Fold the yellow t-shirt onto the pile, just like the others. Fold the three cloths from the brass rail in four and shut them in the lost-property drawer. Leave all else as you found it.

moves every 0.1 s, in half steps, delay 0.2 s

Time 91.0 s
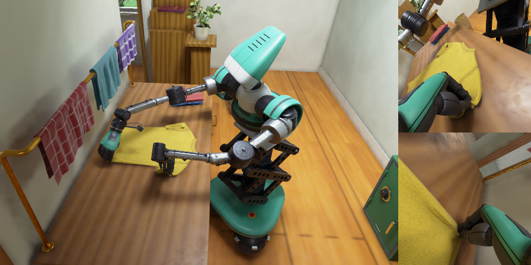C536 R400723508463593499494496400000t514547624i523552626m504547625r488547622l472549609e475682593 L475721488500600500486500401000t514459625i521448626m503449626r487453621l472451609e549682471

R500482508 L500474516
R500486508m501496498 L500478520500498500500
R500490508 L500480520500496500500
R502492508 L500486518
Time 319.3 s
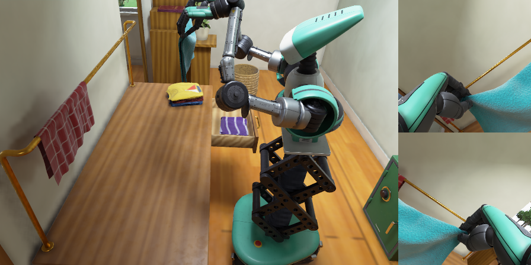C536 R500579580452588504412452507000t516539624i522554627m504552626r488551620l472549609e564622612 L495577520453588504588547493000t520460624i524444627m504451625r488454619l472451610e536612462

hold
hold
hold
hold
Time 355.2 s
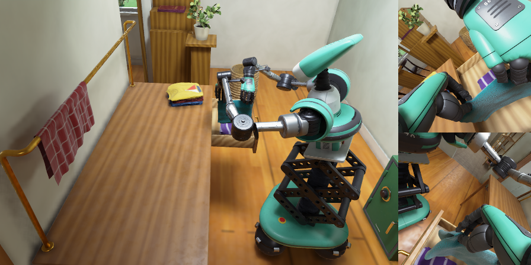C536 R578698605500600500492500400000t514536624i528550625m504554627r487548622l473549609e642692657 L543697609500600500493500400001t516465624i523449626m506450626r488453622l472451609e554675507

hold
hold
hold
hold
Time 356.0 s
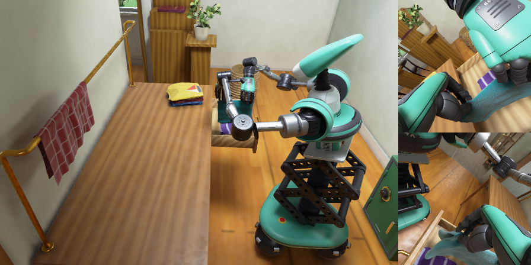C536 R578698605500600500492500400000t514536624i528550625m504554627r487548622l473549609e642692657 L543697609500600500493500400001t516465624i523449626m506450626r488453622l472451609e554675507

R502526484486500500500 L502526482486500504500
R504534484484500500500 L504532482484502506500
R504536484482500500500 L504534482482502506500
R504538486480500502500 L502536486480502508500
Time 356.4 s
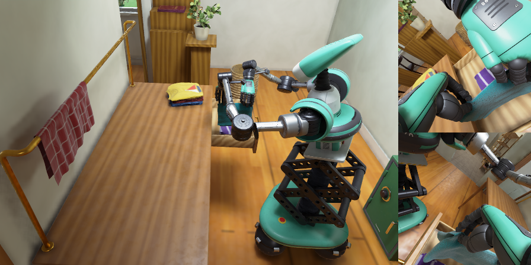C536 R578703602500600492492492401000t514537624i528550625m504554627r487548622l473549609e644698657 L543702606497600492493492401001t516466624i523449626m506450626r488453622l472451609e554675507

R502538488480500502500 L502536488482500506500
R502540492480500502500 L502540492482500506500
R502540494482500500500 L500540492482500504500
R502542496482500500500 L500542494480500502500
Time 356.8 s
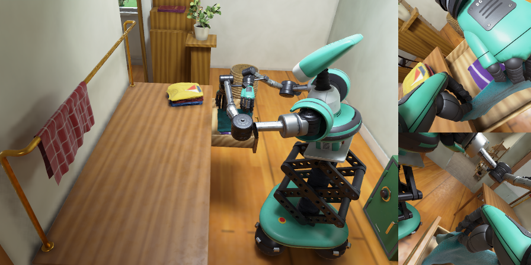C536 R579711598499598478493478403000t514537624i528550625m504554627r487548623l473549609e649706655 L543709603492598479493479403001t516465624i523450626m506450626r488453622l472451609e554675509

R502544496480500500500 L500542496480500502500
R502544498480500502500m501486493e526528494 L500542498480500502500
R500542500482500502500 L500540500482500502500
R502538508486500500500 L500536506486500502500
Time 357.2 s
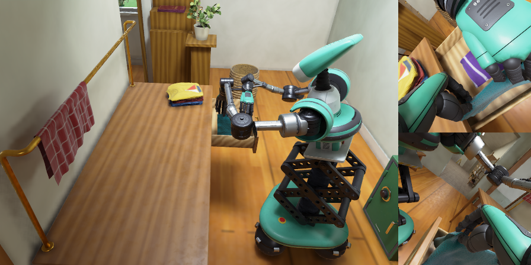C536 R579719597498594465493465407000t514537624i528551625m504554627r487548623l473549609e654712654 L543718601490594466493465406000t516465624i523450626m506450626r488453622l472451609e554677514

R502534514488500500500 L500534514490500500500
R502528526492500500500 L502528526492500500500
R505526536494500500500 L502524534e505498544
R505518540 L503516540496502502500
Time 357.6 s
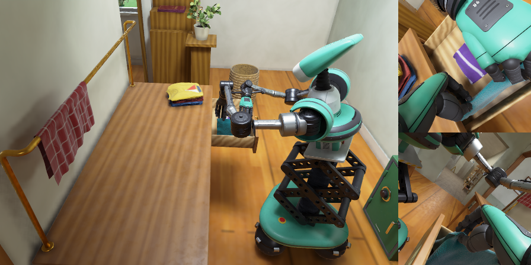C536 R579726598497590456493456410000t514538624i528551626m505555628r487548623l473549609e657716653 L543725603490590457494457410000t516465624i523450626m506450626r488453622l472451609e555678521

R505512540 L501510540
R505508540 L503508540
R505508542 L503508540
R503506542 L503506540
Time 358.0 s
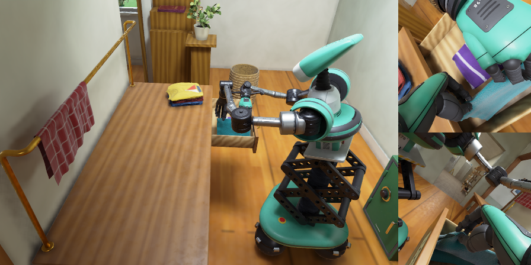C536 R579730606497589455493454411000t514538624i528551626m505555628r487549623l473549609e660716654 L544729611490589455493454411000t516465624i523450626m506450626r488453622l472451609e556678530

R505506542 L503506542502500500500
R505506542 L501506540
R505510540502498500500 L503508540
R503512538504498500500 L501512536504500502500
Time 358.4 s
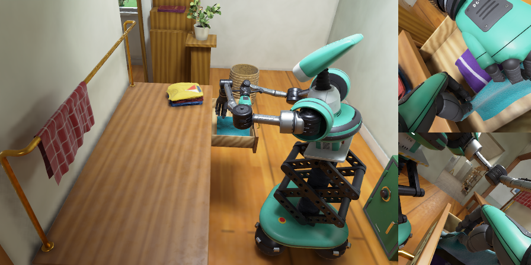C536 R580732615497589454493454411000t514538624i528551626m505555628r487549623l473549609e661714656 L544730619490589455493455411000t516465624i523450626m506450626r488453622l472451609e559679538

R503516536506500498500 L501516536506500502500
R502518534506500498500 L500518532506500500500
R504518530506500500500 L502516530506500500500
R504514524 L500514524
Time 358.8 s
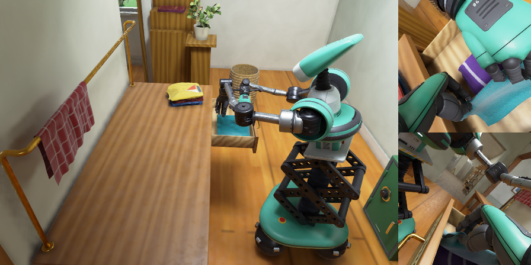C536 R580734622497590457493457410000t514538624i528551626m505555628r487549623l473549609e661713657 L545733627490590458493457410000t516465624i523450626m506450626r488453622l472451609e562680545

R502512518504500500500 L500510516504500502500
R502506510 L500506508
hold
hold
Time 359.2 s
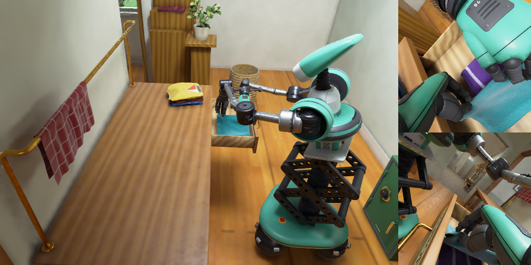C536 R581738627497591459493459409000t514538624i528551626m505555628r487549623l473549609e661713657 L545736631490591460494459409000t516465624i523450626m506450626r488453622l472451609e564681547

hold
R502500506 L500498504
R502500514 L500500512
R502500522502500498500 L500500522502500500500
R502502526504500498500 L500502526
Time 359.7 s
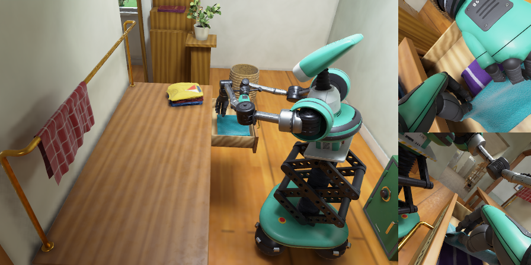C536 R581738628497591459493459409000t514538624i528551626m505555628r487549623l473549609e661712658 L545736632490591460494460409000t516465624i523450626m506450626r488453622l472451609e565681549

R502504528506500500500 L500504528504500500500
R504510528506500500500 L500508528506500500500
R504516526508498500500 L500514526508500500500
R502522524510498498500 L500520522510500500500
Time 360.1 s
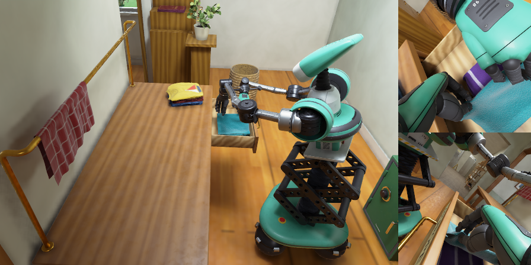C536 R581738633497592462493461408000t514538624i528551626m505555628r487549623l473549609e661711659 L546737638491592462494461408000t516465624i523450626m506450626r488453622l472451609e568681554

R502524524510500498500 L500524522510500500500
R502528522510500498500 L500528520510500500500
R502528520510500500500 L500528518510502500500
R502528518510500500500 L500528518510502500500
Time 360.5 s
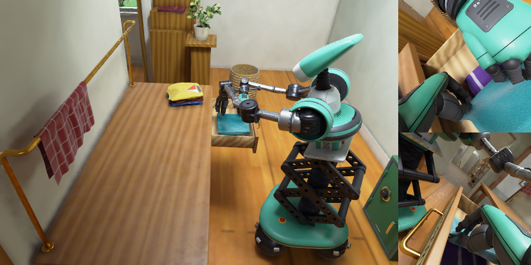C536 R582743639498594467493467406000t514538624i528551625m505555628r487549623l473549609e660710659 L546742643491594468493467406000t516465624i523450626m506450626r488453622l472451609e571684556

R502526516510500500500 L500528516510500500500
R502526514510500500500 L500526514508500502500
R502520512 L500520508506500502500
R502516508506500498500 L500514506504500500500
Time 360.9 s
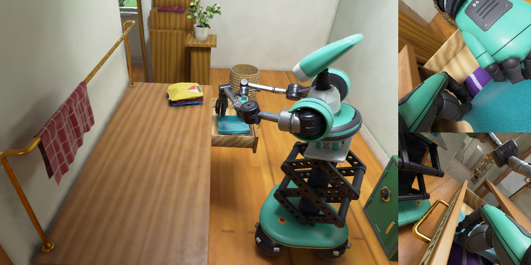C536 R582749642498596473493473404000t514538624i528551625m505555628r487549623l473549609e660710659 L546748647491596474493473404000t516465624i523450626m506450626r488453622l472451609e573687557

R502510504 L500508504504500500500
hold
hold
hold
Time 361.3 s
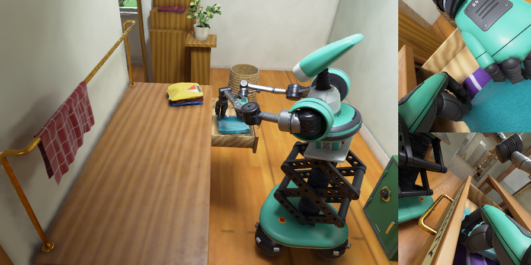C536 R582752644499597476493476403000t514538624i528551625m505555628r487549623l473549609e660710659 L547750648491597477493476403000t516465624i523450626m506450626r488453622l472451609e573688558

R502500502t504526488i492488495m500489494r500501499l499502500 L500500500t502474489i497515493m499508495r500497500l500498500e498490502
R502502504500500500500t502510495i493498498m499501497r500506499l497509501 L500502502t501489496i498499499m498496498r499490501l499492501e500488506
R502502506t502491500i495513500m499512499r500516500l499519501 L498500504t500508500i500486500m499485499r499480500l499482501e502490508
R502502504t503483501i498517500m500515498r500517500l501520500 L498500504t501515501i502483500m500482500r500479500l500481500e504494508
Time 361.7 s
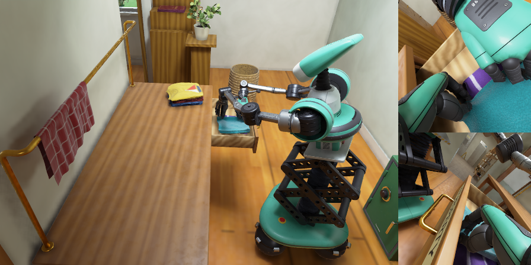C536 R582752644499597476493476403000t513538624i525552626m505555627r487550622l472551609e660710659 L547751648491597477493476403001t514464624i519448626m504449626r488452622l472449609e573687558

R500498504t503482501i498516499m500513498r501512500 L500498506t500517501i501484500m501484500e504494508
R500498506i499512499m500508499r501508499l501507499 L502498506t500510501i500490500m500491500r501492499l501492499
R500498506t500497500i499505500m500503500r500506499l500504499 Lt500503500m500497500l501495499
R500498506t500501500i500501500 L502498504t500499500i500499500r500499500
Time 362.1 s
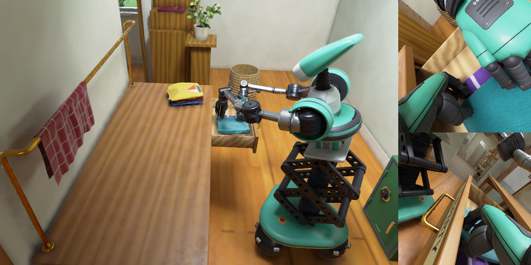C536 R582752645499597476493476403034t515522624i521570625m504571625r488567622l472572610e660710659 L546751650491597477493476403034t515478624i521430626m504429625r487429622l472429610e574686560

R500498504m500499500r500502500 L500498506
R500500504m500499500 Lt500499500
R500500504 L500500506
R500500504 L500500504
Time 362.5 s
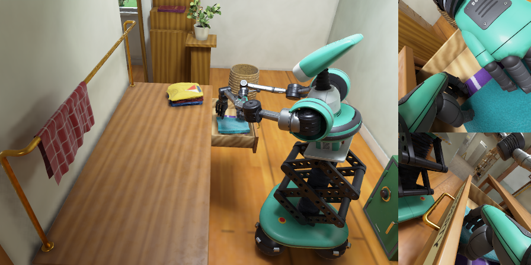C536 R582752646499597476493476403036t515521624i521572625m504572625r488572621l472575609e660709659 L547751651491597477493476403036t515478625i521428626m504428626r488428622l473425609e575686561

L502498504
hold
R500498500
hold
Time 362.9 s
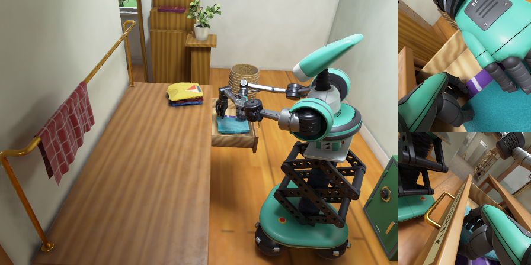C536 R582752647499597476493476403036t515521624i521572625m504572625r488572621l472575609e659709659 L547751651491597477493476403036t515478625i521428626m504428626r488428622l473425609e577686562

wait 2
R502492504502500500500 L500494502502500500500
R502486506506500500500e504488510 L500486506504500500500
R500476506508500500500e506486514 L500476508508500500500
R500470504510500500500e504486512 L502470506510500498500
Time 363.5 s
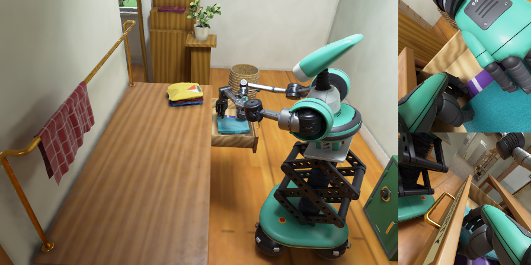C536 R583751648499597477493477403036t515521624i521572625m504572625r488572621l472575609e660708660 L547750652491597478493477403036t515478625i521428626m504428626r488428622l473425609e576685562

R500464502510500500500 L502466500510500498500
R500460500512500500500 L500460498512500500500
R502460498512500500500 L500462498512500500500
R500464498510500500500 L500464498510500498500
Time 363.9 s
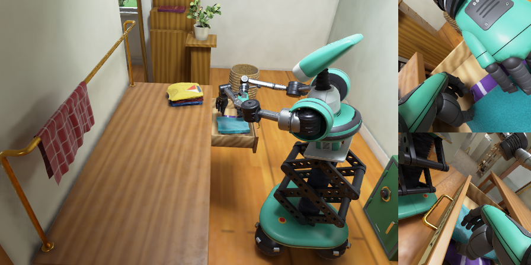C536 R582744649499599485493485401036t515521624i521572625m504572625r488572621l472575609e661705662 L547743653492599485493485401036t515478625i521428626m504428626r488428622l473425609e571684557

R500470500508500500500 L500470500508500498500
R500478500506500498500 L500476500506500500500
L500486500504500500500
R500494498
